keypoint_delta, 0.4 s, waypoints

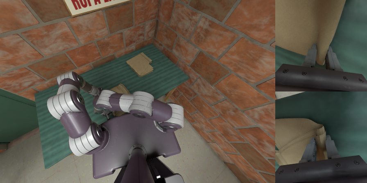R -224 855 232, 22 96 17, -78 28 -55, 28. L -339 855 398, 23 96 16, -79 28 -55, 27. Base. Camera 1653, 0 89 46, 100 0 0

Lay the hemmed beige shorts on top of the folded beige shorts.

R497504499507494502522494513 L497504497519496515506494506 B500500500
